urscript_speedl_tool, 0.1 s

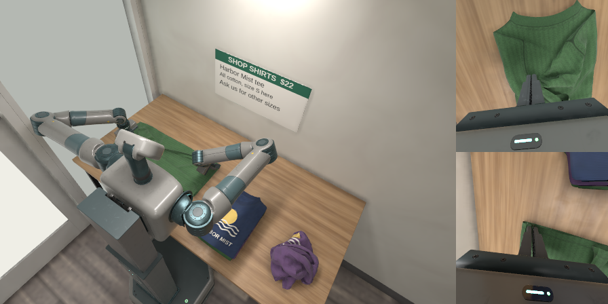R -31 1291 920, 28 87 41, -49 50 -71, 4. L -537 1280 1072, 5 100 7, 57 -9 82, 2. Base. Camera 1319, 3 78 63, 100 -4 0

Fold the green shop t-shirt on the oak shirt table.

speedl(in_tool([-0.007, 0.016, 0.003, 0.00, 0.00, 0.00]), a=5) # right
rq_move(255) # right
speedl(in_tool([0.000, -0.001, 0.020, 0.00, 0.00, 0.00]), a=5) # left
rq_move(246) # left
set_base([0.000, 0.000, 0.00])
